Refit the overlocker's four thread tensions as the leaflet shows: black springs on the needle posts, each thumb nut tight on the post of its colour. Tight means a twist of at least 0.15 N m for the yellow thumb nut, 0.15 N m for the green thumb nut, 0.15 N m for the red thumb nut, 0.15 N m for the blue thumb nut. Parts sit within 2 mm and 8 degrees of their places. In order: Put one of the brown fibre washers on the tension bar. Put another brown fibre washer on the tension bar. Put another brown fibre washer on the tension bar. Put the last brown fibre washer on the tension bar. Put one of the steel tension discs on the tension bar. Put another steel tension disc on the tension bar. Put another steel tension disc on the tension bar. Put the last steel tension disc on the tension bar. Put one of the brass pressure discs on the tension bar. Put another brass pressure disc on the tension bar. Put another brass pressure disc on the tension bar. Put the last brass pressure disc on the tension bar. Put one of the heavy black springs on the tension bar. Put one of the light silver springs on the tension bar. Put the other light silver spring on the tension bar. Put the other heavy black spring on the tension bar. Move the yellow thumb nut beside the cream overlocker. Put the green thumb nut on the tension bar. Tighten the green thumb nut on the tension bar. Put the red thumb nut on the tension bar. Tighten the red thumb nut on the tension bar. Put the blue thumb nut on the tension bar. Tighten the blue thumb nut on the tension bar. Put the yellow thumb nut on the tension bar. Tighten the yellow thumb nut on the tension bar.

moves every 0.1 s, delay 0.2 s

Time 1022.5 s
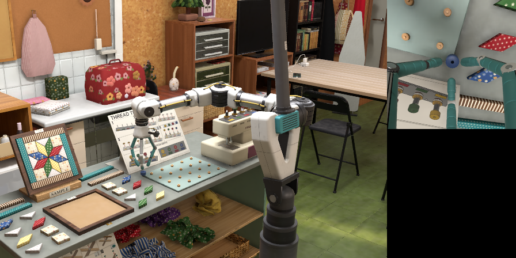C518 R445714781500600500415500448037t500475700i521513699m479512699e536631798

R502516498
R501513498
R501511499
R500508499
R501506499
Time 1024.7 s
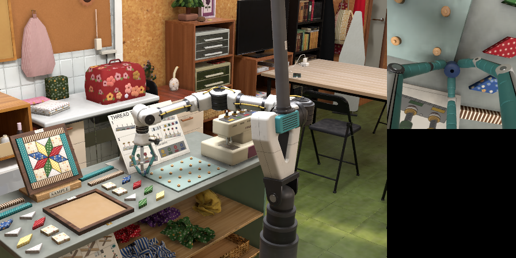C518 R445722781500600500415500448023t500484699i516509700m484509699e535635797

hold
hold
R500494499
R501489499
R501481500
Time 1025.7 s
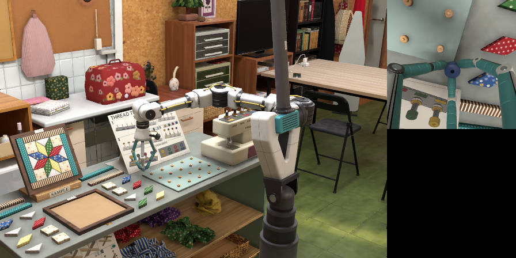C518 R446715782500600500416500446021t500485699i515509699m485509699e537631800

R547469536500475499500
R548470537500475499500e544483543
R548470537500475499500e545483539
R548470537500475499500e545483535
R547470537500475499500
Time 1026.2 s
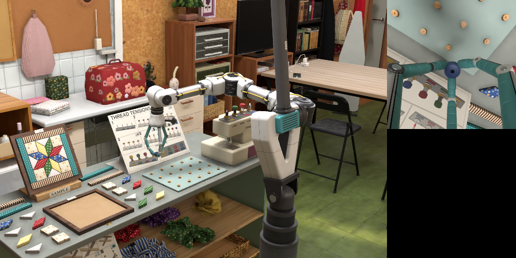C518 R465701797499600500441500419021t500485699i515509699m485509699e557620822

R547470537500475499500
R547470537500475499500
R547471537500475499500e548491524
R547471536500475499500
R547470536500475499500
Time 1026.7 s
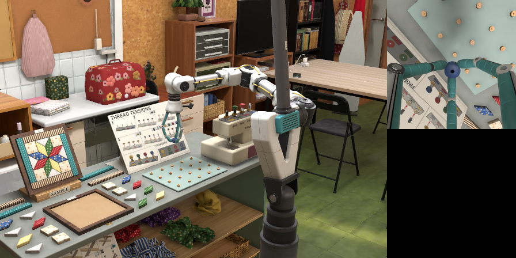C518 R485689813499600500473500404021t500485699i515509699m485509699e577615835

R547470536500475499500
R547470537500475500500t500512497i482490493m517489493
R547470537500475500500e547495512
R547470537501475499500
R547470537501475499500t500510497i485492495m514492495
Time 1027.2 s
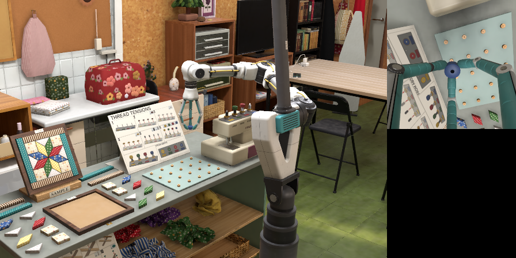C518 R504677829499600499509500400021t500484699i515509699m485509699e598613842

R547470536501475499500t500508498i488494496m512493496
R547471536500475499500
R548471536500475499500
R549472535500475499500
R551473533500475500500
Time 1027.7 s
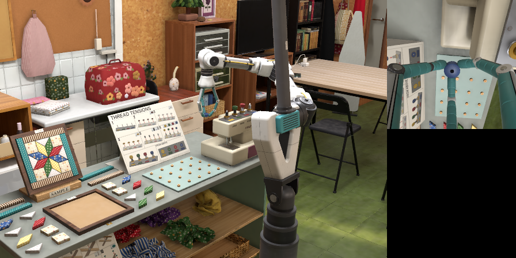C518 R522667843500600500540500408022t500484699i515509699m485509699e612612845

R554474530500474500500e543499498
R556476528501474500500e546495495
R558478524501475499500e546495493
R560481521501475499500e547500492
R562485517500475499500
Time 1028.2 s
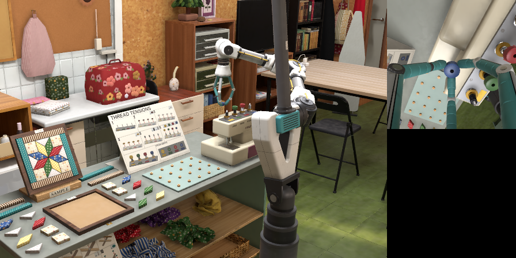C518 R543656857499600500570500428022t500484699i515509699m485509699e630612845

R562488513500476499500
R556491508500478500500
R546495504500482500500
R532501501500487499500
R519505499500492499500
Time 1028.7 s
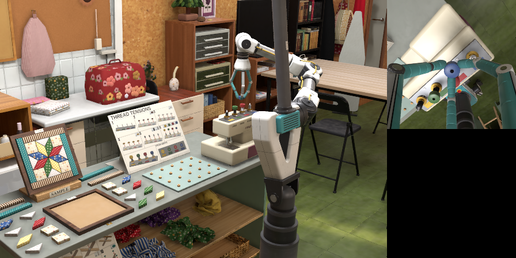C518 R568650865500600500590500456022t500484699i515509699m485509699e649615841

R509505498
hold
hold
hold
hold
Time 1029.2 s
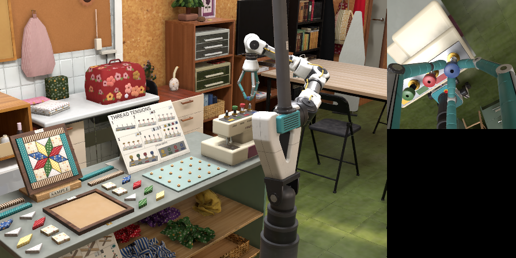C518 R577652865500600500595500468022t500484699i515509699m485509699e656618840

hold
hold
R499498498
hold
Rt500509497i488493496
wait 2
R501502498
R503506498
R504508498
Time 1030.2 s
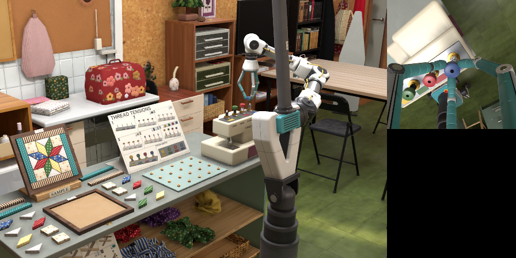C518 R576652865500600500595500468022t500484699i515509699m485509699e655618840

R504508498
R502506498
R500505498
R500505499
R500505499
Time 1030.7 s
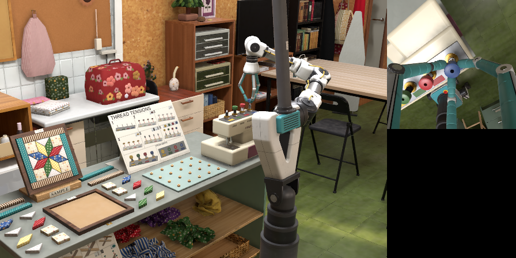C518 R578656865500600500595500468022t500484699i515509699m485509699e657620839

R500504499
R500503498
R500502498
hold
Rt500510497i486492495m513492495
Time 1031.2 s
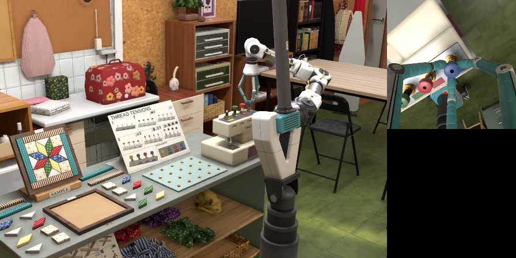C518 R578657865500600500595500468022t500484699i515509699m485509699e658621839

Rt500511496i484491494m515491494
Rt500513496i483490493m517490493
hold
R500500498500512500500
R501500498500534500500e504500498
R501500498500555500500
R501500498500567500500
R501501498500571500500i482492493m515489494e503497498
R501500498500572500500
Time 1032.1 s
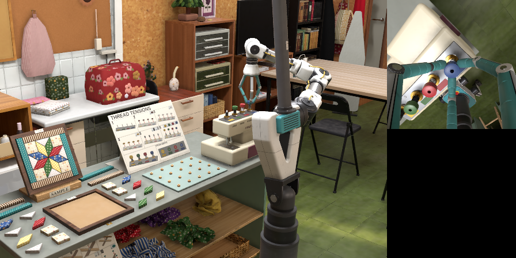C518 R578658865500600500576500435021t500484699i516508699m486509698e658620839

R501500498500573500500
R500501498500573500500
R500501498500573500500i482493494
R500500498500573500500e501498499
R500500498499573500500
